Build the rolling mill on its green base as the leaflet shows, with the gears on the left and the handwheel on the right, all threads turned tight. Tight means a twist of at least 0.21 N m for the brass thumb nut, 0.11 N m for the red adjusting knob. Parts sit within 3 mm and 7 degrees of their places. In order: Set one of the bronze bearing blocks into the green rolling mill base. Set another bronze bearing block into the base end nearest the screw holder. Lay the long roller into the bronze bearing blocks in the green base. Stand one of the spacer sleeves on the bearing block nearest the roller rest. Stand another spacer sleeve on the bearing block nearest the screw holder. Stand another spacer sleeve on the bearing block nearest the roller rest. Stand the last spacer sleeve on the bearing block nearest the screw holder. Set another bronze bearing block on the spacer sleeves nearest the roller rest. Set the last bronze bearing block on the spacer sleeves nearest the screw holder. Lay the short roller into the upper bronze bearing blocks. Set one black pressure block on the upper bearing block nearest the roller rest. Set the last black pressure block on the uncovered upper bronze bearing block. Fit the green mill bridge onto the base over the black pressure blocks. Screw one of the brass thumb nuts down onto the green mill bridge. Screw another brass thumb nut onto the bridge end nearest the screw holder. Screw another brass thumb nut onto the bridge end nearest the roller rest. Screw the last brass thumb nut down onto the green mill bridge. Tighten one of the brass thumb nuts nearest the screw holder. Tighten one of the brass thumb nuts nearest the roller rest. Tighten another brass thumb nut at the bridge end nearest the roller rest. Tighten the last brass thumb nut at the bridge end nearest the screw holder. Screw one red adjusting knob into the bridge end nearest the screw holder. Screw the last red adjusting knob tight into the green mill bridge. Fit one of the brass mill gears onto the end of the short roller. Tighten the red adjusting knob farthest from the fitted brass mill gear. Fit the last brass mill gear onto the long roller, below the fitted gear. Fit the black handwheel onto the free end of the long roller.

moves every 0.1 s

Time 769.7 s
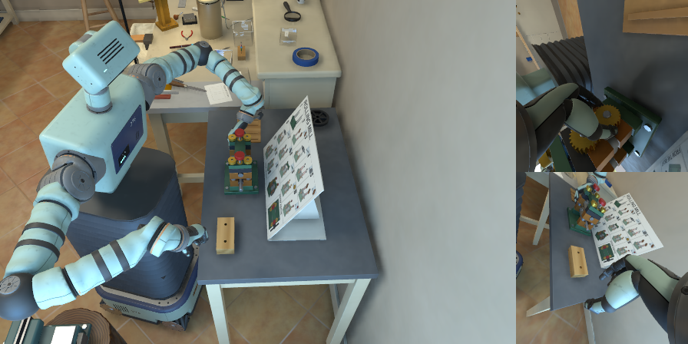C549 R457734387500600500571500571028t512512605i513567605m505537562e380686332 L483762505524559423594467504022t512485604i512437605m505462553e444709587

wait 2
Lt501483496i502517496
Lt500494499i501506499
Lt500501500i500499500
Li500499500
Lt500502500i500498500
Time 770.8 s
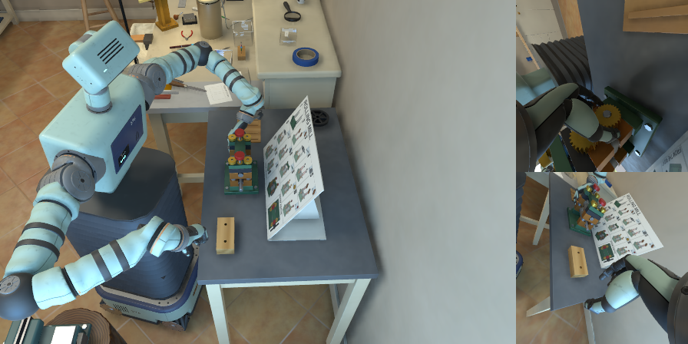C549 R457733387500600500571500571028t512512605i513567605m505537562e380686332 L483762504524559423594467504032t513491605i513431605m505463554e444709587

Lt499506500i500493500m500500505
L500499502t500501500m500500505
L501498517501497500500t501498500
L504496532504491501500i500502500m500500503e484485512
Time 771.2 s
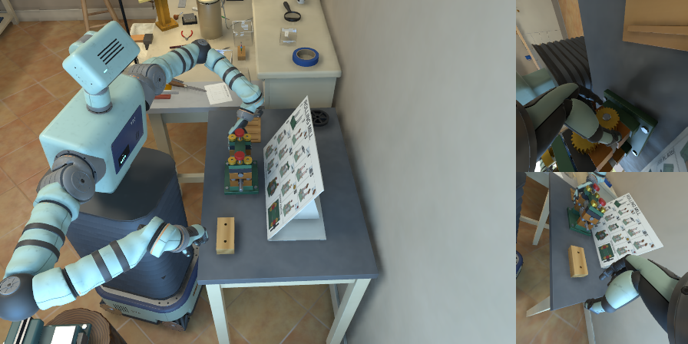C549 R457734387500600500571500571028t512512605i513567605m505537562e380686332 L483762509527560425594467507038t513494605i513424605m505463561e443708588

L514492537508478505500i500504500e485480511
L525489535512466509500t500499500m500500501
L530488531513460512500
L532487528511459513500
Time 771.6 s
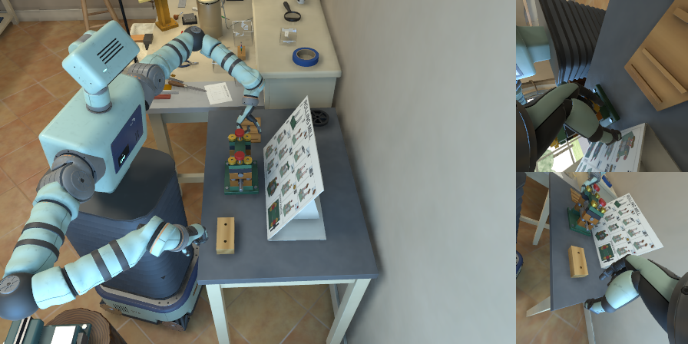C549 R457733387500600500571500571028t512512605i513567605m505537562e380686332 L496758525548577457583476550035t513493605i513428605m505463562e438696592

L532487526508458513500
L532488524505458514500
L532489523501458513500
L531490521499457512500
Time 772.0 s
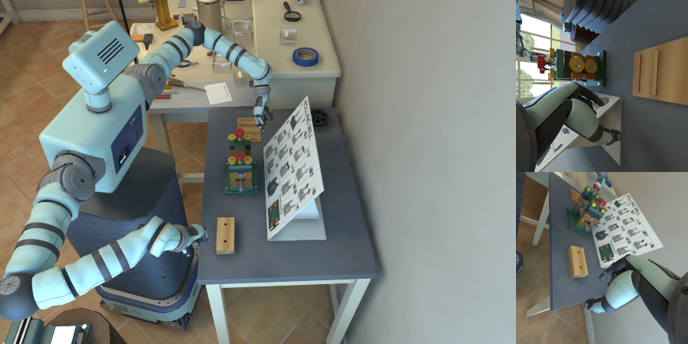C549 R457734387500600500571500571028t512512605i513567605m505537562e380686332 L509755536547587489547485587035t513493605i513428605m505463562e439690591

L530490520497456511500
L531490519495456510500
L530491518494456508500
L530491517493456507500e508495495
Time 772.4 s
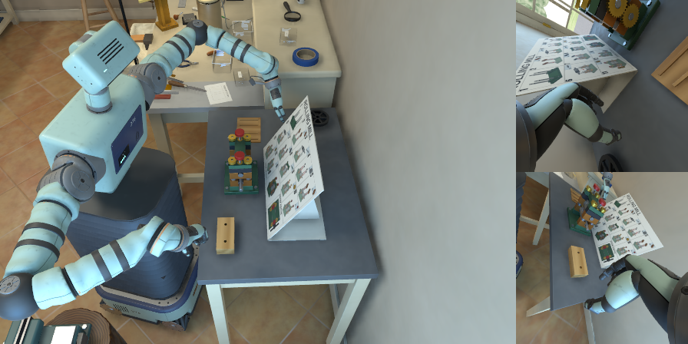C549 R457734387500600500571500571028t512512605i513567605m505537562e380686332 L524751546529595511475496597035t513493605i513428605m505463562e442689590

L529491516492457506500e510495494
L529491516492457505500
L528491517490456504500
L528491518489457503500
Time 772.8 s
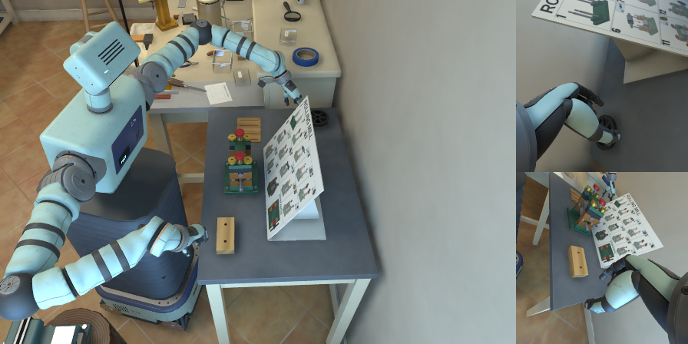C549 R457733387500600500571500571028t512512605i513567605m505537562e380686332 L537748554512599511420503560035t513493605i513428605m505463562e446687587

L527492519487457502500
L527492519486458501500
L525492519486460500500
L523492518486462498500
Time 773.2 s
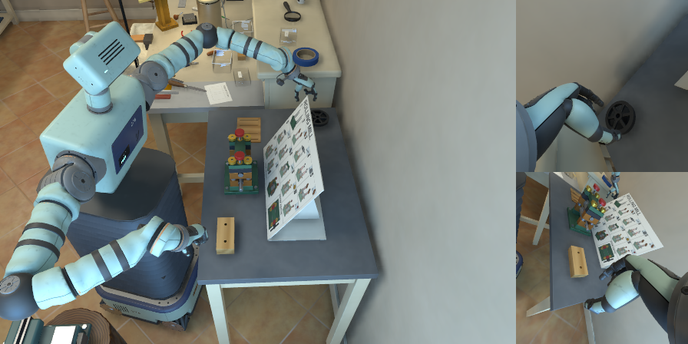C549 R457734387500600500571500571028t512512605i513567605m505537562e380686332 L549744562508599494400508500035t513493605i513428605m505463562e451689584

L519493515487468496500
L515494513489473495500
L512495511492478495500
L509496508494484496500
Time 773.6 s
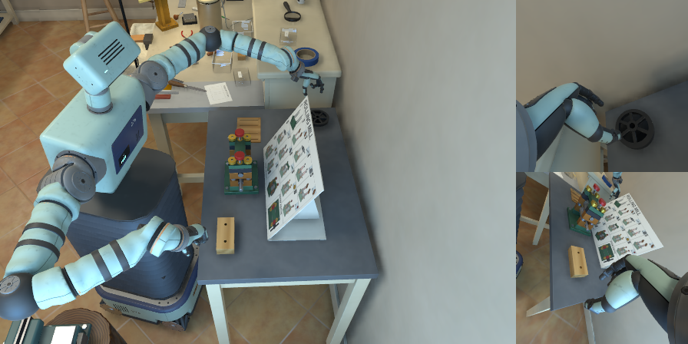C549 R457733387500600500571500571028t512512605i513567605m505537562e380686332 L556742568519597484409511461035t513493605i513428605m505463562e454691582

L504497504496491498500
L500498501499497499500
hold
hold
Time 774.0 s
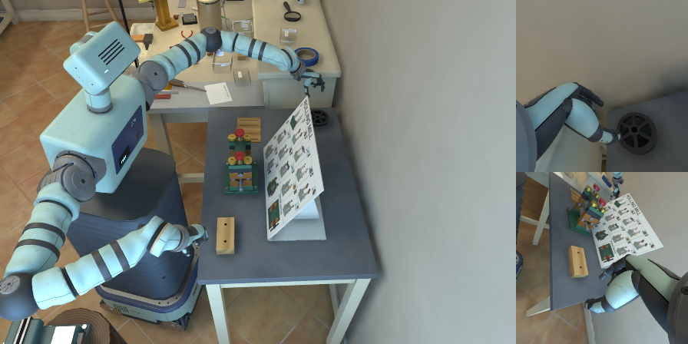C549 R457733387500600500571500571028t512512605i513567605m505537562e380686332 L557742569521596483411512456035t513493605i513428605m505463562e454691582

B496499500
B485496500
B474493501
B472492501
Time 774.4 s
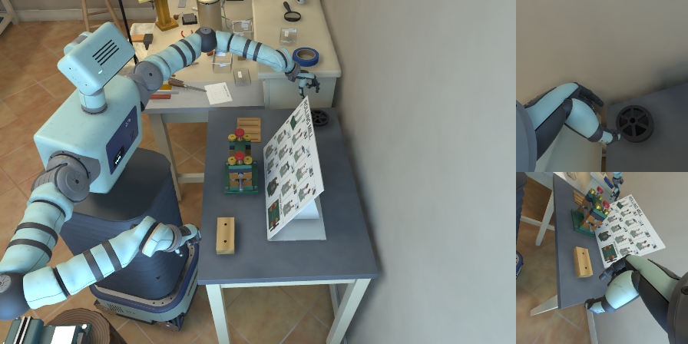C549 R450734388500600499571500571028t512512605i513567605m505537562e373685332 L549742569521596483411512456035t513493605i513428605m505463562e447691582

B480494500
hold
hold
hold
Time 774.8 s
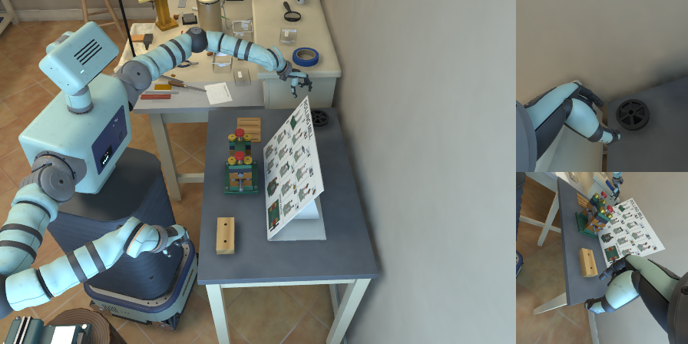C549 R444733387501600500571500571028t512512605i513567605m505537562e368687331 L544741568522596483411512456035t513493605i513428605m505463562e443692581

hold
hold
hold
hold
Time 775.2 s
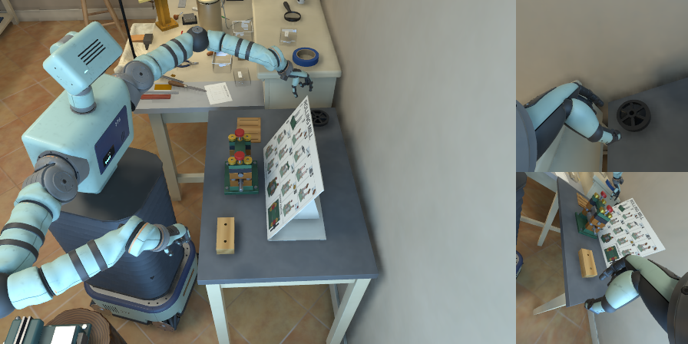C549 R445733387501600499571500571028t512512605i513567605m505537562e368686332 L545741569522596483411512456035t513493605i513428605m505463562e443691582

hold
hold
hold
R498501500 L498500500
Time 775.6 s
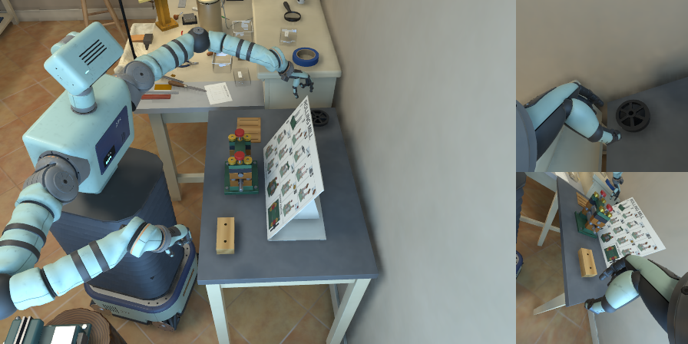C549 R446734387500600500571500571028t512512605i513567605m505537562e368686331 L546742568521596483411512456035t513493605i513428605m505463562e443692582

R498508500500500500500e503510499 L498508500500500500500e502518500
R499517500e504517498 L499518500e502532501
R501521499e504519498 L500523500e502534502
R500518499500500500500e502515499 L500517499e501529503
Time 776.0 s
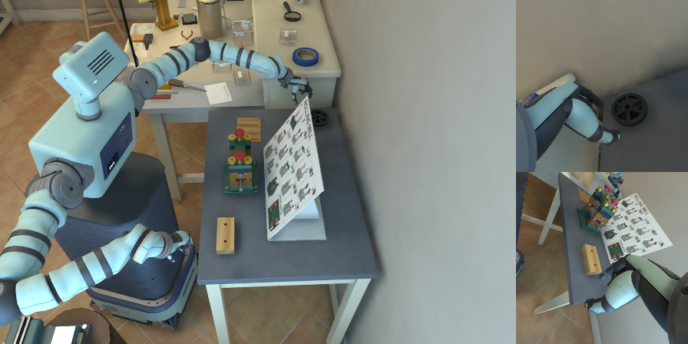C549 R446742387500600500571501571028t512512605i513567605m505537562e369692331 L546751568521596483411511456035t513493605i513428605m505463562e443702582

R498510500e500509500 L498508500e500524504
R497500500500500499500 L497498501e500514502
Le499506500
hold
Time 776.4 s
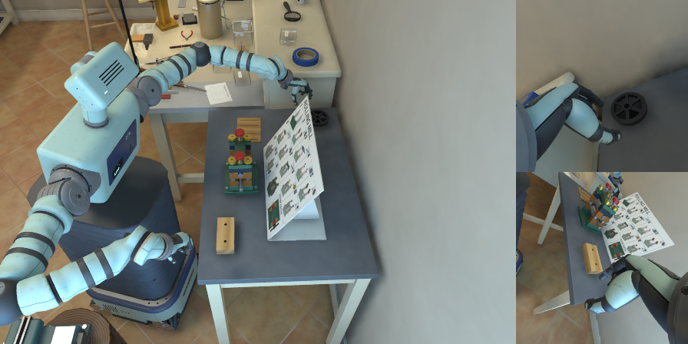C549 R446743387501600499571500571028t512512605i513567605m505537562e368692331 L545752569521596483411512456035t513493605i513428605m505463562e442708584

hold
R499500500
L503501499t500498500i500503500
L514507497t500496500i500504500
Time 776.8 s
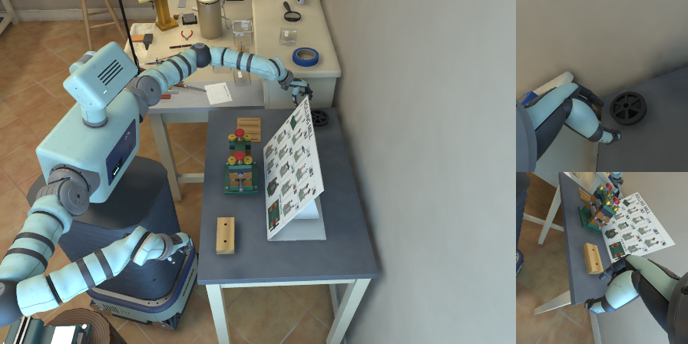C549 R446743387500600500571500571028t512512605i513567605m505537562e369693331 L547753568521596483411511456034t513492605i513429605m505463562e443709583

L525513495i500504500
L529515493501499500500t500497500i500504500
L528515492t500489499i501511499m500500498
L522513493t500497500i500503500m500501500
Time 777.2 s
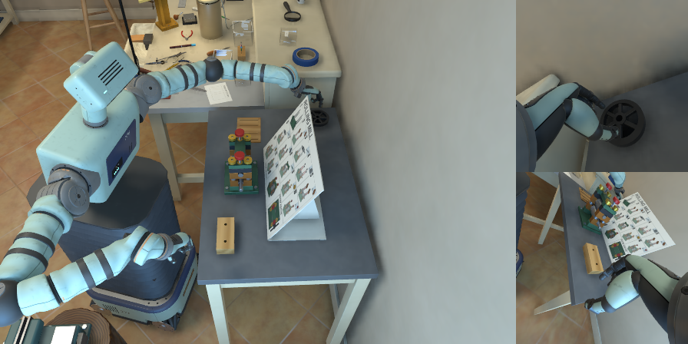C549 R446743387500600500571500571028t512512605i513567605m505537562e369693331 L559760565520596483411511455022t513485604i513438605m505463562e454718573

L514511495t500502500i500497500m500500501
L507507498m500500501
L502504500
L499501500500500499500
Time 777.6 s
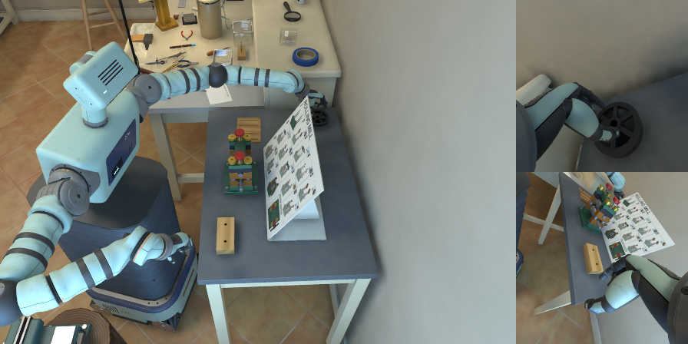C549 R446743387500600500571500571028t512512605i513567605m505537562e368693331 L562764565521596483411511455028t513489604i513433605m505463563e458720568

hold
hold
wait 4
L498509501
L497519501
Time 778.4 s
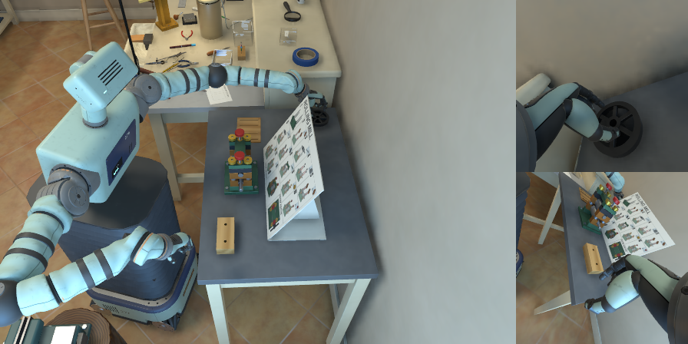C549 R446743387500600500571500571028t512512605i513567605m505537562e368693331 L562764565521596483411512455028t513489604i513433605m505463563e458721568

L498517500
L499510499
hold
L498499500
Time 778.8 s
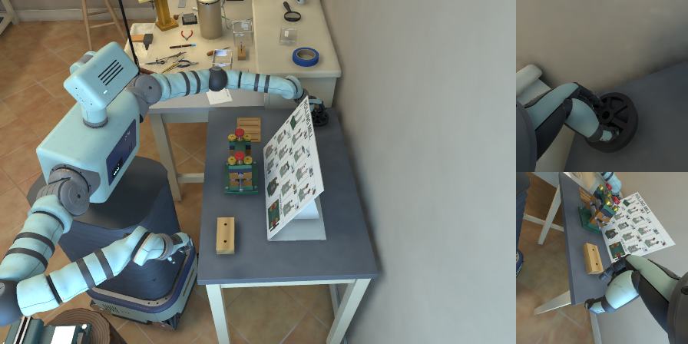C549 R446743387500600500571500571028t512512605i513567605m505537562e368693331 L562771565521596483411512455028t513489604i513433605m505463563e458724566

hold
hold
Lt500496500i500503500
Lt500494500i500505500
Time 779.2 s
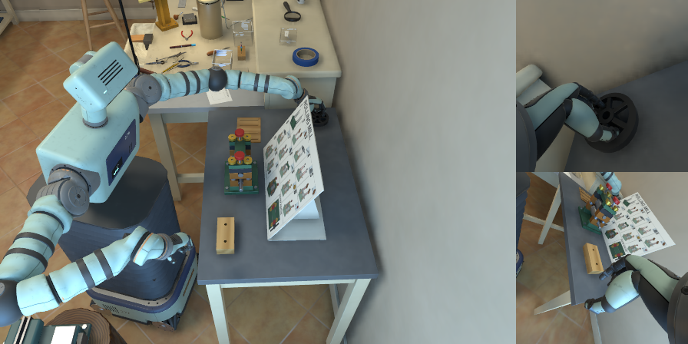C549 R446743387500600500571500571028t512512605i513567605m505537562e368693331 L562771565521596483411512455027t513488604i513433605m505463563e458724566

hold
Lt500495500i500505500
Lt500496500i500505500
Lt500496500i500505500
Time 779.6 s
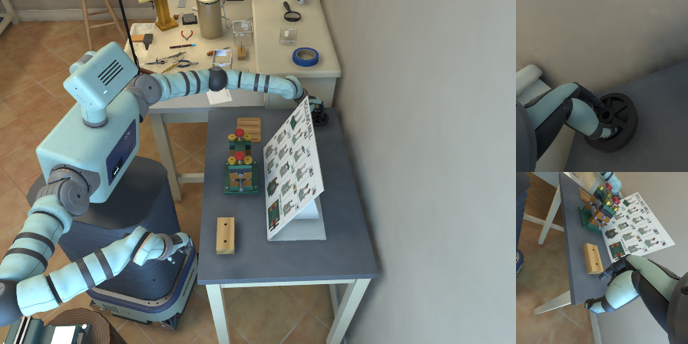C549 R446743387500600500571500571028t512512605i513567605m505537562e368693331 L562771565521596483411512455019t513483605i513440605m505463563e458724566

Lt500496500i500505500
Lt500496500i500505500
Lt500499500i500501500
Lt500490498i501509498m500500499
Lt501481494i502518494m500500497
Lt502475492i503523491
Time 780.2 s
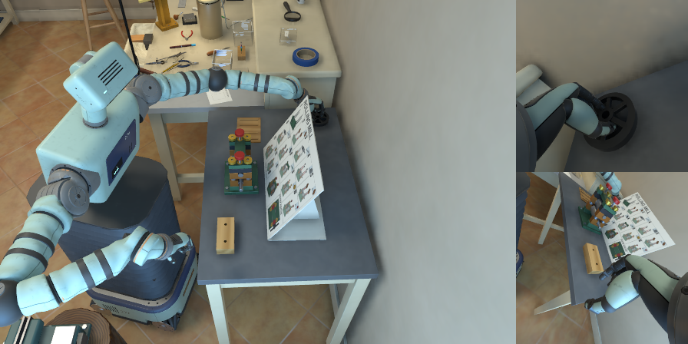C549 R446744387500600500571500571028t512512605i513567605m505537562e368693331 L562771565521596483411512455013t513479604i512444605m505463561e458724566

Lt502477492m500500497
Lt501483495i503518494m500500497
Lt501489497i502511497
Lm500500497
hold
L497496500m500500497
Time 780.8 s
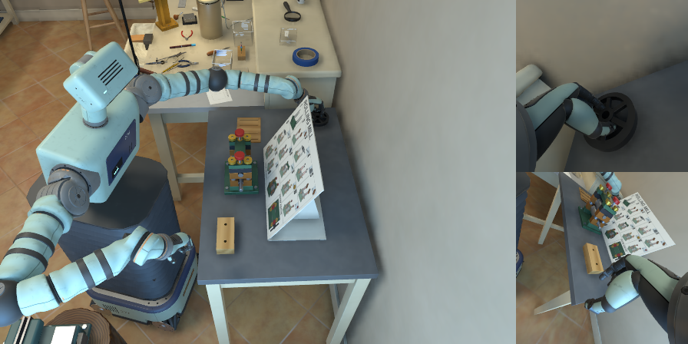C549 R446743387500600500571500571028t512512605i513567605m505537562e368693331 L562771565521596483411512455013t513479604i513444605m506463556e458724566

L491484501
L484471504
L473470507t501486496i502514496m500499498
L465475509t501483495i502516495
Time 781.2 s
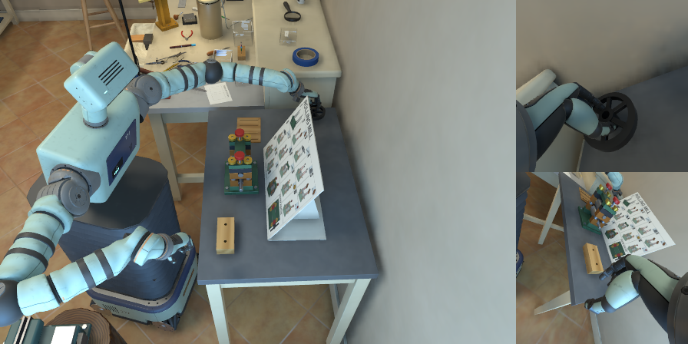C549 R446743387500600500571500571028t512512605i513567605m505537562e368693331 L556762567522596484411512455013t513479604i513444605m506463554e451719575

L467481508t502481495i503518494
R499499499 L475486505t502479494i504521493
L487492502t502477492i504523491e492488507
L496496501t502476492i503524491
